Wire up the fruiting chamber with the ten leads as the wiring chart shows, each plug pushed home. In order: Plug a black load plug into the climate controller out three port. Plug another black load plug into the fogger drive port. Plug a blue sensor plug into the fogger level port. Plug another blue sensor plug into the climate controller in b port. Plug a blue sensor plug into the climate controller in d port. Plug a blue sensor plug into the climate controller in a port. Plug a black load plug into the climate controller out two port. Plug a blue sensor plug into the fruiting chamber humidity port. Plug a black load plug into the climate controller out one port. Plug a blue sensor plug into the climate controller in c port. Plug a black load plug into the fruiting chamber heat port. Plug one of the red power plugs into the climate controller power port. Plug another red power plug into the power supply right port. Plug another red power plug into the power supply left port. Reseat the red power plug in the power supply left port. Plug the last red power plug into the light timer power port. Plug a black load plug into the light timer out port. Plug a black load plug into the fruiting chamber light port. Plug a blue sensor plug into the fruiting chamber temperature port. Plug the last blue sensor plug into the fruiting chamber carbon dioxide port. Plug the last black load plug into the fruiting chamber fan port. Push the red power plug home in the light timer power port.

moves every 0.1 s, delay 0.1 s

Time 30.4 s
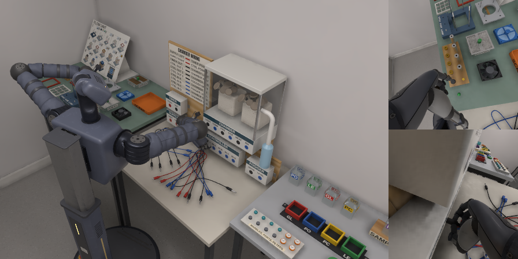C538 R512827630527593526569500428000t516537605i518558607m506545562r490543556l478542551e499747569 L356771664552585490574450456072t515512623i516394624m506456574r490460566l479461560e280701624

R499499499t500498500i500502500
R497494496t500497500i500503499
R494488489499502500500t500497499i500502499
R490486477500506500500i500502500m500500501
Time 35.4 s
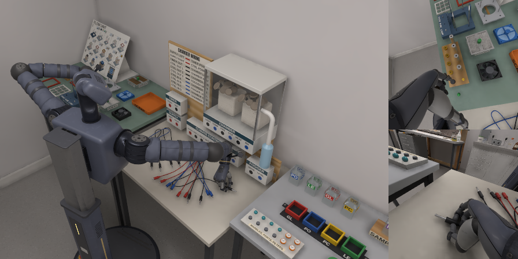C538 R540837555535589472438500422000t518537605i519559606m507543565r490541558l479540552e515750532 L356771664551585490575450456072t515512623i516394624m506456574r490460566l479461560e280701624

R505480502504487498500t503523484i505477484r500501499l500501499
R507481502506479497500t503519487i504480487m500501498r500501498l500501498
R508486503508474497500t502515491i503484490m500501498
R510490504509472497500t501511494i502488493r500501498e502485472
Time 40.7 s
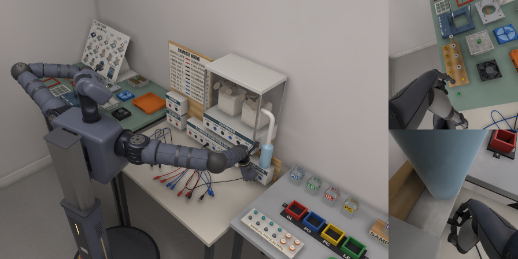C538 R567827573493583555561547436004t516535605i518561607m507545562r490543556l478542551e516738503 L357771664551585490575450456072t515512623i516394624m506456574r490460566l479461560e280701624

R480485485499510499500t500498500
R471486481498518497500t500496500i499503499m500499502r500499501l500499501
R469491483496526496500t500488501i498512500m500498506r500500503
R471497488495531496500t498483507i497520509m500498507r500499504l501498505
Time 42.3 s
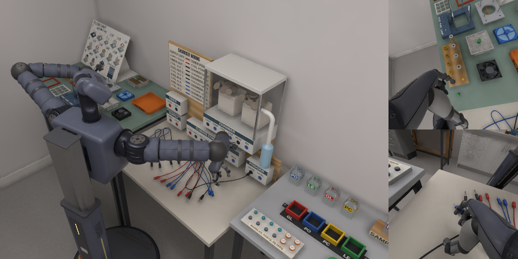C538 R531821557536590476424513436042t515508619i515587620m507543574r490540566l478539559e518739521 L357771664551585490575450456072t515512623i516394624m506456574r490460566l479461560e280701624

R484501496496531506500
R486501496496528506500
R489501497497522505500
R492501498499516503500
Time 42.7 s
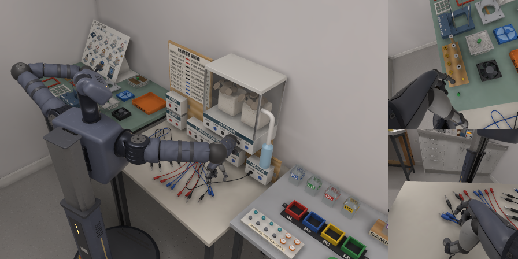C538 R523821554513590458403503477042t515508619i515587620m507543574r490540566l478539559e517742521 L357771664551585490575450456072t515512623i516394624m506456574r490460566l479461560e280701624

R496500499500508501500
hold
R500500500500500500500
hold
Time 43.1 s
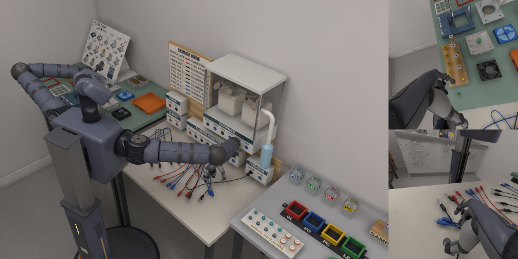C538 R521822554504589455400500491042t515508619i515587620m507543574r490540566l478539559e517743519 L357771664551585490575450456072t515512623i516394624m506456574r490460566l479461560e280701624

R500501499
R504505495500498500500
R508511491500497500500
R509516489500497500500
R509519489500497500500
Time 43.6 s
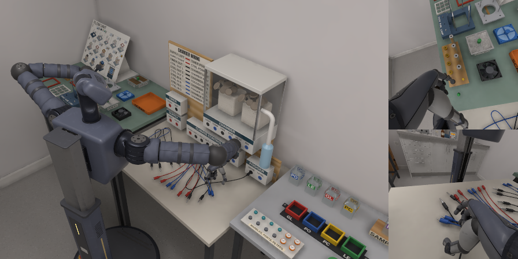C538 R522824552505589455401500489042t515508619i515587620m507543574r490540566l478539559e517743519 L357771664551585490575450456072t515512623i516394624m506456574r490460566l479461560e280701624

R507518493
R503516497501499500500
R501512499
R500510499t500502497
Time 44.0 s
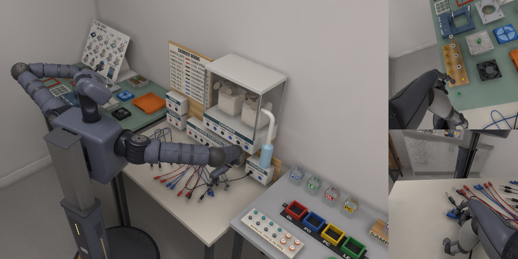C538 R525831549506589456401500487042t515508619i515586620m507543574r490540566l478539559e517747521 L357771664551585490575450456072t515512623i516394624m506456574r490460566l479461560e280701624

R501508499t500504500i500496500
R501508498t499508500i500491499m500500498r500500498l501500499
R501509497t500508500i500490498r500500497l501500498
R501511496t499509499i500490498m500500497
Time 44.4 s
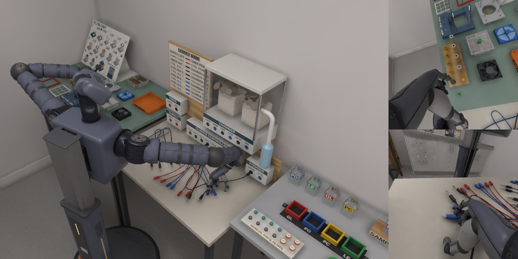C538 R525833549505590456401499486041t516509617i516586619m507543574r490540566l478539559e517748521 L356771664552585490574450456072t515512623i516394624m506456574r490460566l479461560e280701624

R502511495t498508499i499492499r500501498l500500498
R502512495t498508499i500494499m500501498r500501498
Rt498508499i500494499
Rt497508499i500494499m500500499l500500499
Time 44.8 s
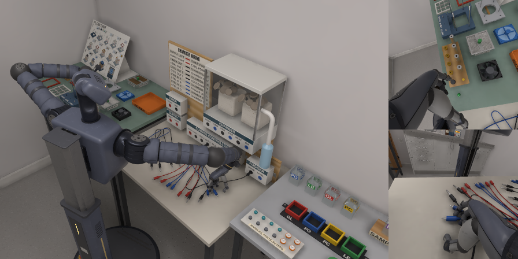C538 R525834548506590456401500486031t519515616i516578616m507543571r490541563l479540557e517748521 L356771664552585490574450456072t515512623i516394624m506456574r490460566l479461560e280701624

R502510496t497507498i500494498m500500499
Rt497507498i500494498r500500499
Rt497506498i500495498m500500499
Rt497506497i500496497
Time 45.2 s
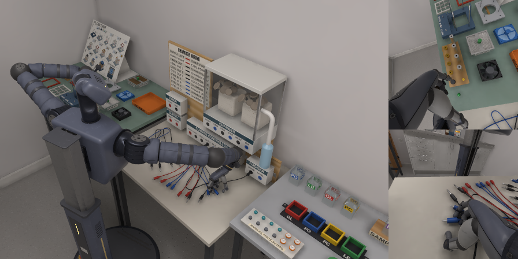C538 R526835548506590456401500486022t519521613i517571613m507544569r490541562l478540556e517748521 L356771664552585490574450456072t515512623i516394624m506456574r490460566l479461560e280701624

Rt498511493i502490491
Rt499512491i502490491m500500499r500501499l500501499
Rt500513492i502488493
hold
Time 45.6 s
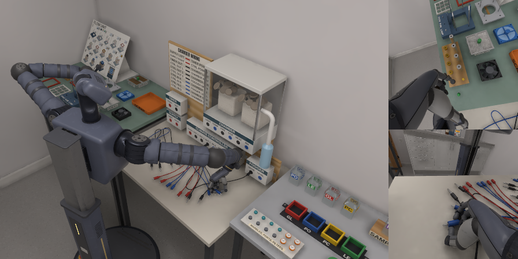C538 R526836547506590456401500486007t518531606i519562605m507544569r490541561l478540556e516749521 L357771664551585490575450456072t515512623i516394624m506456574r490460566l479461560e280701624

Rt501508497m500500498r500500499l501500499
Rt501509497i501492498m500500497r500501498l501501498
Rt501510496i501491498r500501497
Rt501510495i501490497m500500497l500501498
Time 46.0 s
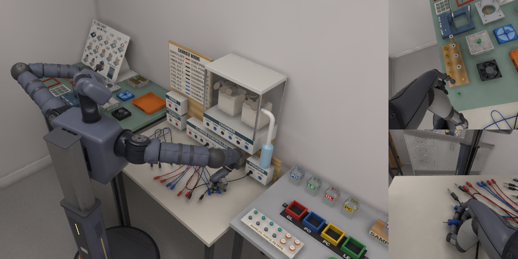C538 R526836547506590456401500486003t518535605i519560605m507544567r490541559l479541554e516749521 L357771664551585490575450456072t515512623i516394624m506456574r490460566l479461560e280701624

Rt501511495i502489496m500501498r499501498l500500498
Rm500501498r499501498
hold
Rt501512494i501488495
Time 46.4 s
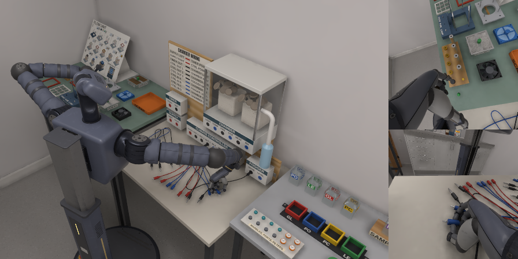C538 R526836547506590456401500486002t518536605i519560606m507544564r490542557l478542552e516749521 L357771664551585490575450456072t515512623i516394624m506456574r490460566l479461560e280701624

hold
hold
R500492500t502515492i503486493
R501483500499499500500t502518489i503483490
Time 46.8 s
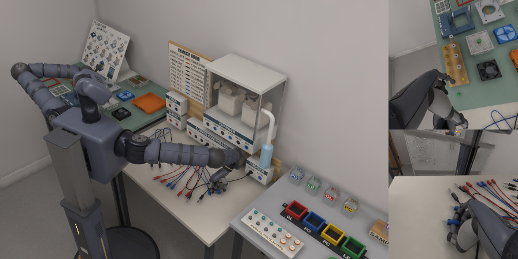C538 R526836547506590456401500486002t518536606i518559607m507545563r490543556l478541551e516749521 L357771664551585490575450456072t515512623i516394624m506456574r490460566l479461560e280701624

R505472499499497500500t502514492i503487493m500501499l500501499
R509466498500495500500t501513493i502488494
R511469498500493500500e501484493
R511477498500493500500e501488498
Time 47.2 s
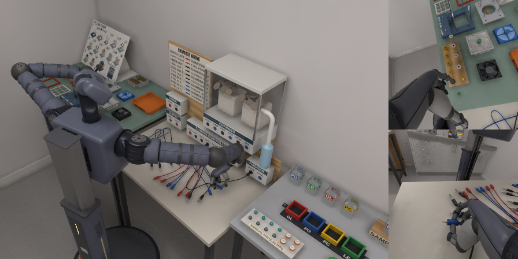C538 R528825547508590456402500482002t518536606i520559607m507546562r490543556l478542550e517744518 L357771664551585490575450456072t515512623i516394624m506456574r490460566l479461560e280701624

R507487499
hold
hold
hold
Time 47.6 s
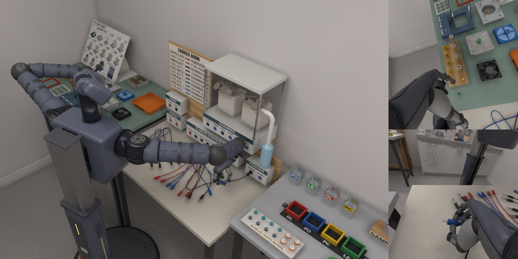C538 R531819547511590457403500476002t518536606i518559607m507546562r490543556l478542550e517741517 L357771664551585490575450456072t515512623i516394624m506456574r490460566l479461560e280701624

R502500500500494500500
R506500501500488499500
R509499501501482498500
R511499501501477498500
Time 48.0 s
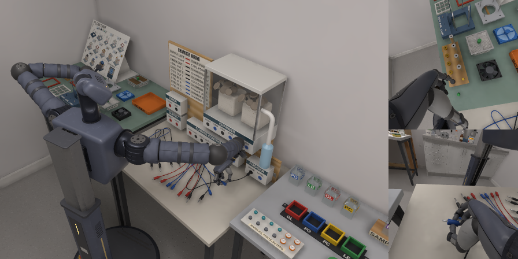C538 R532819547515590458405500468002t518536606i518559607m507546562r490543556l478542550e517741518 L357771664551585490575450456072t515512623i516394624m506456574r490460566l479461560e280701624

R513498501501474498500
R514498501502472498500
R515499501502470499500
R516499501502470499500
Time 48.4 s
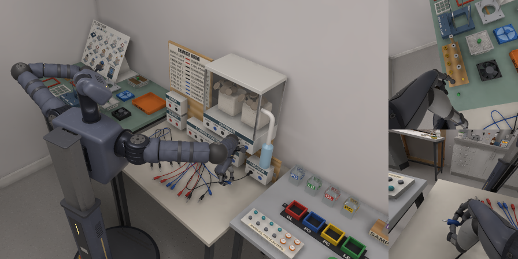C538 R539819547531590469424504435002t518536606i518559607m507546562r490543556l478542550e518739518 L357771664551585490575450456072t515512623i516394624m506456574r490460566l479461560e280701624

R516499500502471499500
R515499500502471499500e500492487
R516498501503470499500
R516498501503470499500
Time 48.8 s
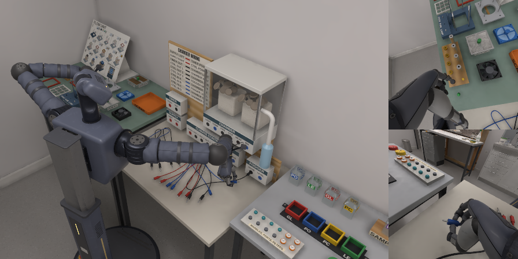C538 R546818549542590489460507409002t518536606i518559607m507546562r490543556l478542550e517737513 L357771664551585490575450456072t515512623i516394624m506456574r490460566l479461560e280701624

R516499500503471500500t500513493
R517500500502471500500t500514492i503487493l500499501
R518500501502471500500t500513493i503488493
R518500502503470501500
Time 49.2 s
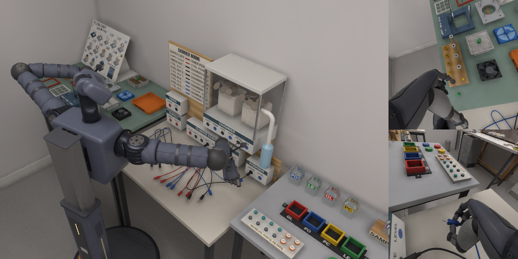C538 R552818550542590509498511401002t518536606i518559607m507546562r490543556l478542550e516736503 L357771664551585490575450456072t515512623i516394624m506456574r490460566l479461560e280701624

R518501502502470501500t500515491i501486492
R519502502502471501500t503517490i497486492
R522506505502473501500t505519488i497484490
R524510508502476501500t506521486i501480486
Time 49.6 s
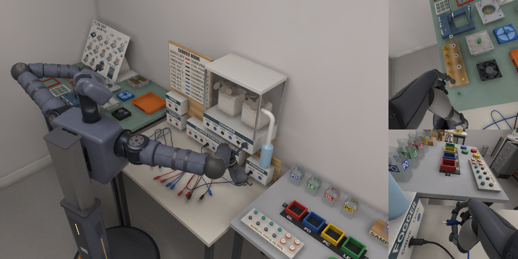C538 R561819552530590531546515412000t513537605i521558607m507546562r490543556l478541551e513736492 L357771664551585490575450456072t515512623i516394624m506456574r490460566l479461560e280701624

R522514509501483501500t507523484i504477482
R520515508501490501500t507524483i504476481
R515513506
R510510504500499500500
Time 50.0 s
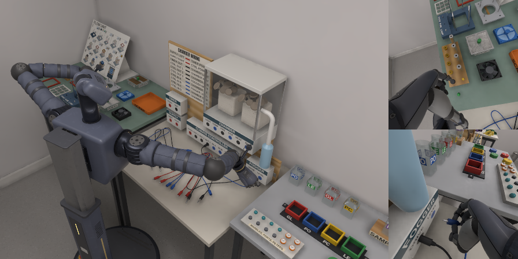C538 R570824556518590539567518428000t514538605i519558607m507546562r490543556l478541551e513737493 L357771664551585490575450456072t515512623i516394624m506456574r490460566l479461560e280701624

R505505502
hold
hold
hold
